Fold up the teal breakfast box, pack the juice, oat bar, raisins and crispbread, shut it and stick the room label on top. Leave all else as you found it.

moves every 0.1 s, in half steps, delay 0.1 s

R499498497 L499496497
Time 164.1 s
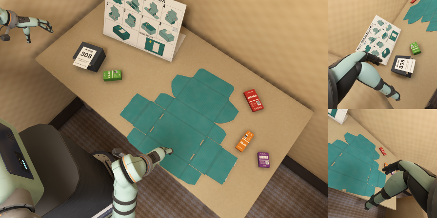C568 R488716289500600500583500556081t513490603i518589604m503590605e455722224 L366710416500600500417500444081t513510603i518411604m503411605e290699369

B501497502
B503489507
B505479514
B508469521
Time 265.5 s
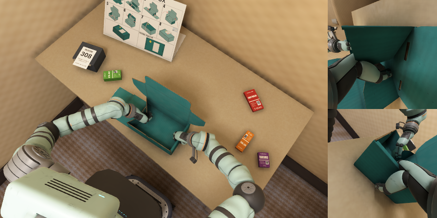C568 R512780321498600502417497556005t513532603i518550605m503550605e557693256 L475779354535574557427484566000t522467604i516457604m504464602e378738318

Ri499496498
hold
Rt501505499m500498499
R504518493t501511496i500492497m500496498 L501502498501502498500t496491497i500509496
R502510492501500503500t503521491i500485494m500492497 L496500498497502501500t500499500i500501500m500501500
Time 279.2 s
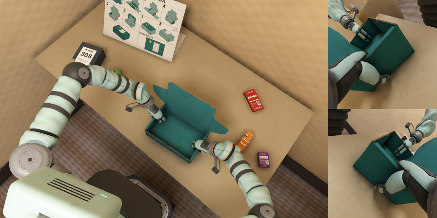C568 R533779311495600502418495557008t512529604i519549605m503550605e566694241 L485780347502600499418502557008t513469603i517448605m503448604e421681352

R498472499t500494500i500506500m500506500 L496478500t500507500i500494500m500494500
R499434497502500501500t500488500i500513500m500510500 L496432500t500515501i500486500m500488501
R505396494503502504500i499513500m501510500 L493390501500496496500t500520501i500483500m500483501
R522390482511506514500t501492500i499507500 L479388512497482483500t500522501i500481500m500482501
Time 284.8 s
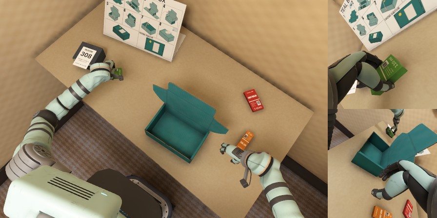C568 R558747297500600500435500576034t513516604i518562605m504563605e574669216 L433763399500600500503500400041t513489605i518435605m504435605e377730328

L572454404497526501500
L582464407498526499500e536516495
L591478411498526499500e549516500
L596490414497526501500e562518497
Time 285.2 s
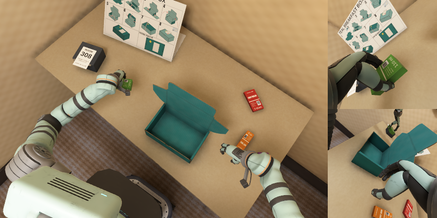C568 R558747297500600500435500576034t513516604i518562605m504563605e574669216 L449752379500600501484501401041t513489605i518435605m504435605e381734325

L598496415497526501500e568518493
L599496417498526499500e571514493
L598496419500524500500e572512493
L596496418500524500500e573508492
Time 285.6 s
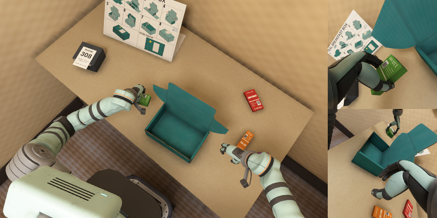C568 R558747297500600500435500576034t513516604i518562605m504563605e574669216 L470752361500600500465500406041t513489605i518435605m504435605e396738324

L596502418499526497500e572504491
L592512423499524497500e563500491
L567548442498518499500e533498492
L540582464498512499500e503500495
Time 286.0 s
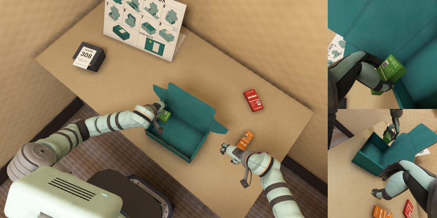C568 R558747297500600500435499576034t513516604i518562605m504563605e574669216 L492753343500600500449500414041t513489605i518435605m504435605e411739321

L514592485499506497500e485504499
L496586498
L492568503
L492550503
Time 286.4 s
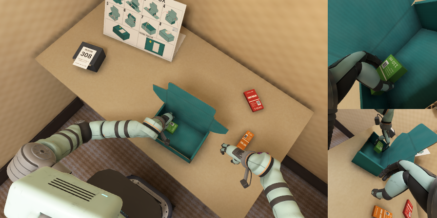C568 R558747297500600500435499576034t513516604i518562605m504563605e574669216 L498772338500600500444500417041t513489605i518435605m504435605e410740320

L494526504
hold
hold
L496496498
